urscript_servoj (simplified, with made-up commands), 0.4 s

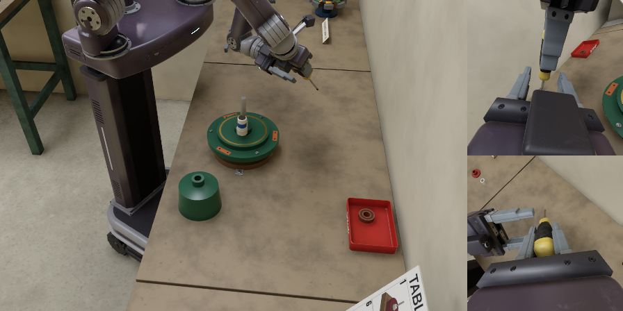R joints -21 34 26 79 63 39 67, 497 113 232, 8 63 -78, 99 -11 0, 30. L joints -8 26 70 98 1 -101 -40, 471 137 212, 99 -12 -6, -13 -75 -65, 56. Torso joints 784. Base. Camera 1015 -917 944, -44 60 -67, 81 59 -1
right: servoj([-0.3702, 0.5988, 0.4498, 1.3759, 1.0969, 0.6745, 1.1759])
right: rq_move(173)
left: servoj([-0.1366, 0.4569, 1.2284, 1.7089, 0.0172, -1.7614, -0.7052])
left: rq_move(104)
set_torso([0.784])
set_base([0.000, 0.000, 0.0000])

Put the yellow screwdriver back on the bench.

right: servoj([-0.3692, 0.5965, 0.4526, 1.3769, 1.1011, 0.6753, 1.1684])
right: rq_move(199)
left: servoj([-0.1327, 0.4835, 1.1722, 1.6552, 0.0071, -1.6676, -0.7083])
left: rq_move(212)
set_base([0.000, 0.000, 0.0001])
